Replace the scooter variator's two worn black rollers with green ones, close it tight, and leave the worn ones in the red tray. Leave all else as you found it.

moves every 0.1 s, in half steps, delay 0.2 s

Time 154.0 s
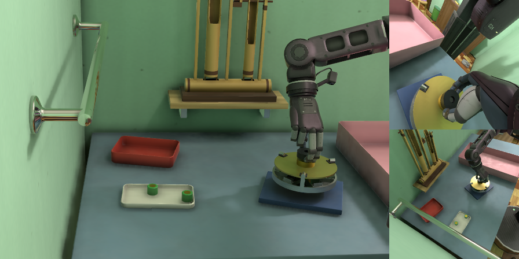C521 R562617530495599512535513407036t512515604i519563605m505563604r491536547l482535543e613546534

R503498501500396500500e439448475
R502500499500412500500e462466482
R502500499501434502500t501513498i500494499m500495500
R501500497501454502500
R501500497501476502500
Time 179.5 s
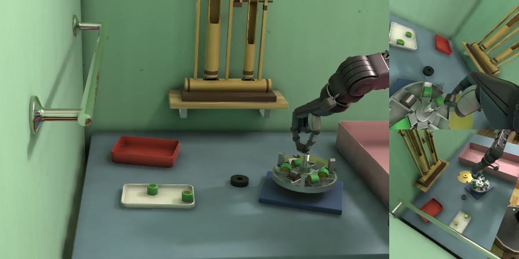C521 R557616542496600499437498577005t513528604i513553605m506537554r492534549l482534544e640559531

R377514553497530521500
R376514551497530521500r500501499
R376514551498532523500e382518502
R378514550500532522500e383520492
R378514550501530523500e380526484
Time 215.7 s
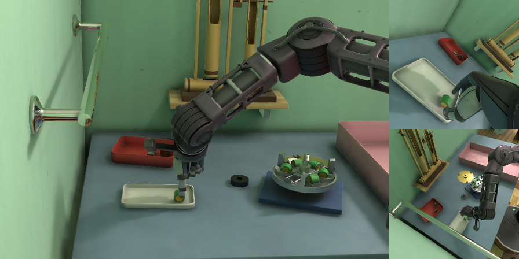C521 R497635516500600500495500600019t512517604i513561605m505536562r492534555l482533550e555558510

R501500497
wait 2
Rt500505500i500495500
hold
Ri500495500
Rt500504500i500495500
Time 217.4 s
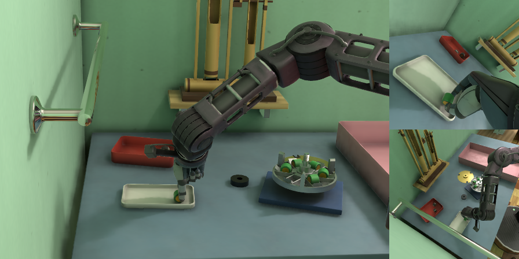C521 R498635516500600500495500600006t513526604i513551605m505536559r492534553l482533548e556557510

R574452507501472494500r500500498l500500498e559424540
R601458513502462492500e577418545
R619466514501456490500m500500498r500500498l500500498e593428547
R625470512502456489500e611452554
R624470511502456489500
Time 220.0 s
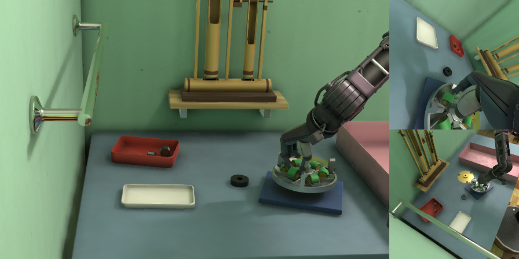C521 R556624524511599512429500570006t513526604i513551605m505538553r491536547l482535542e619549535

R500508500e508518502
hold
R501500497
Rt503515495r500501500
hold
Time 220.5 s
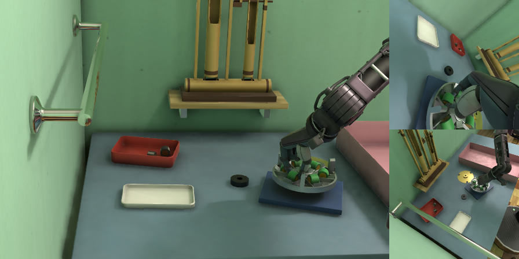C521 R556626524511599512429500570006t513526604i513551605m505538553r491536547l482535542e620552535

Rt502511497i501490497
Rt500504499i500496499r500499500
Rt499499500i500501500
Rt499496500i500503500
R499500498t499495500i500504500
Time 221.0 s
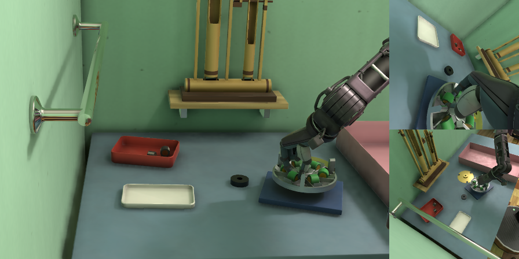C521 R556626524511599512429500570008t513525604i513552606m505537553r491535547l482535542e620552535

hold
Rt500498500i500503500m500499502r500500502l500499501
Ri500502500m500499506r500499503l500498504
R499498498m500499507r500499506l500499503
R499488498i500501500l500500504
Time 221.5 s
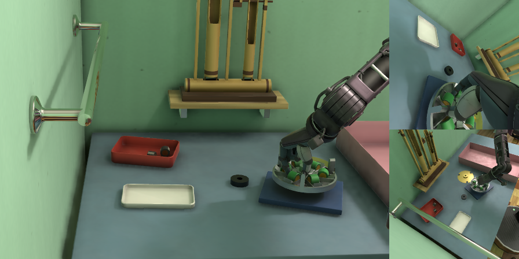C521 R556626524511599512429500570014t513520604i513557605m505536555r491535548l481534544e619552535

R501474497m500500502l501499503
R502454499m500500502r500500502l501499503
R504440509500504500500r500500502l501499502
R516448547498522504500
R530468588494542506500m500501501r500500501l500500501e566502488
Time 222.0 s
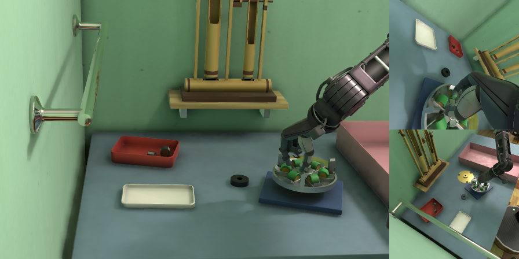C521 R557618525511599511429500571014t513520604i513558605m505536561r491534554l482533549e623548534

R541492612492552510500r500500501e563516488
R544510619493556512500
R544522619496558512500
R543532618498556511500
R534550593498544508500e504534502
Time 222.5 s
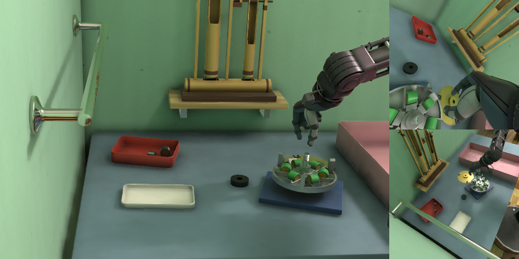C521 R567617554504600501471500596015t513520604i513558605m506537562r491534555l482533550e637552532

R524566563500530504500e490538507
R512562533502516503500
R503546512
R500524500
hold
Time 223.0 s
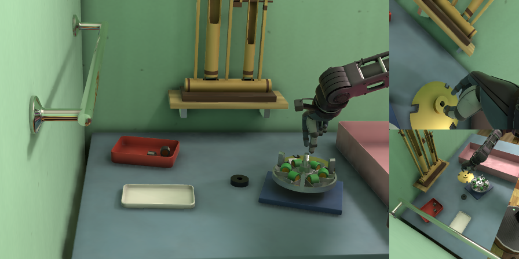C521 R571630566501600500489500599015t513520604i513558605m506537562r491534556l482533550e636559532

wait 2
Rt500499500i500502500m500500501
Rt500493502i501509502m499500510
Rt500482502i503519502m498510528
Rt500475500i506525499m498534539
Rt500477497i505520496m501551530
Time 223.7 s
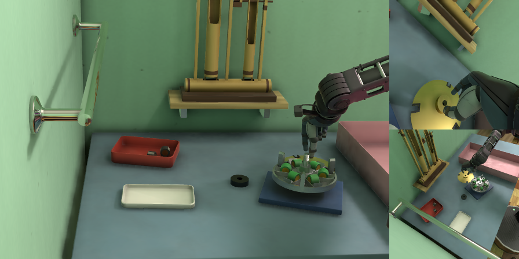C521 R571631566500600500489500599028t512512606i514569608m505537575r491534556l482533550e636559533

Ri504512497
Rm502523502
hold
hold
hold
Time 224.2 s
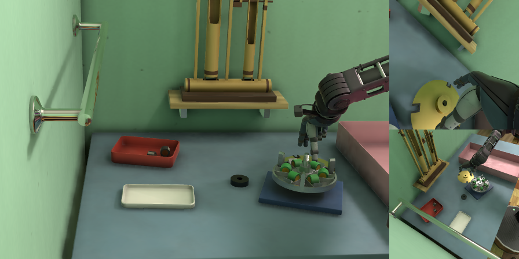C521 R571631566500600500489500599081t512490603i520589604m505588605r491534556l482533550e636559533

R502514499t500516501i500488501m500488500
R502530499500502500500
R502536499t500513500i500488500m500489499
R499532498t500509500i500489500m500489500
R501520497t500506500i500495500m500490500
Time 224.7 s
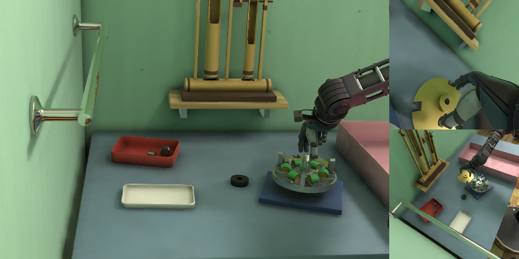C521 R572636566500600500490500599060t513505604i520577605m505578605r491534556l482533550e634561533

R499508498i500495500m500495500
Rt500502500i500499500
Rt500507500i500497500m500498500r500500499l500500499e511512495
Rt500502500i500499500m500498500r500499500l501500500e512512497
Rt501507499i500496499m500495499r500500499l501500499
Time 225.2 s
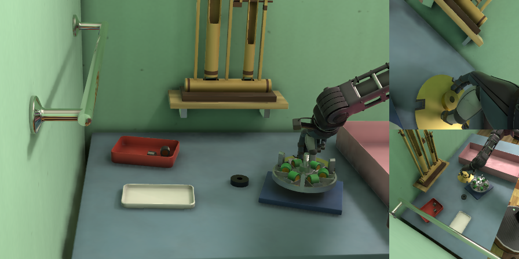C521 R572639566500600500490500599045t513512605i520569605m505569605r491534555l482533550e633562533

Rt500497500i500499500m500499500r500500501l500500501
Rm500501500
Rt500503500i500496500m500496500
Rt500505500i500495500m500495500
Ri500495500
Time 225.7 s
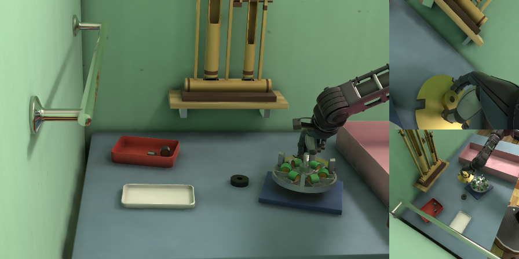C521 R572639566500600500490500599041t513513604i520566605m505566605r492534556l482533550e634563533

Rt500501500i500495500m500501500
Rt500499500i500498500m500501500
Rt500507499i500497499m500496499r500500499l501500499
Rt501516497i499494499m500492498r500500497l501500498
Rt501513498i500496499m500494499
R501490497t501513497i499495499m500494499l501500498
R501476497t501514497i499494499m500493498r500500498l501500498
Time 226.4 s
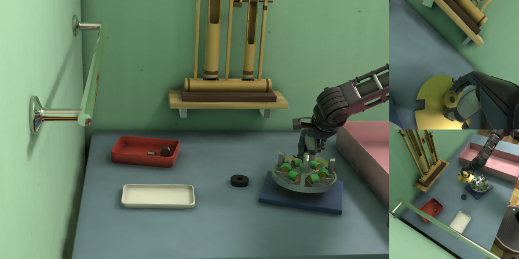C521 R572639566500600500490500599032t513518604i520562605m505562605r492534554l482533549e634563533

R499450498t501515497i499492499m500491498r500500498
R499420498r500500498l500500498
R496398483500494500500t501517496i499491498r500500498l500500498
R490392459500484500500t501519495i499491498m499490497r500500498
R482410428500470500500t502521494i499490498m499489497r500500498l500500498
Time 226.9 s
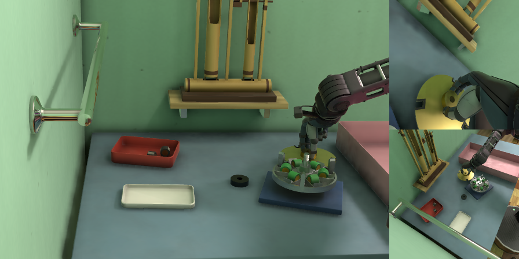C521 R572624565500600500489500599031t513518605i520561605m506562605r492534551l483533546e639560532

R475442399500458500500r500500498
R472468383500452500500r500501498l500501499
R468480377500450500500
R472490394498456501500
R481504422497468499500
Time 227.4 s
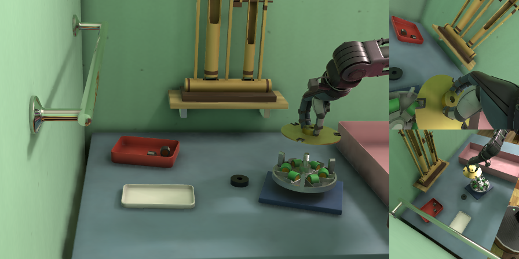C521 R567610544500600501459499591031t513518604i520561605m505562605r492534548l482533544e644558530

R487514451497480499500e492496503
R492520477500490500500
R496516491500496500500
hold
hold
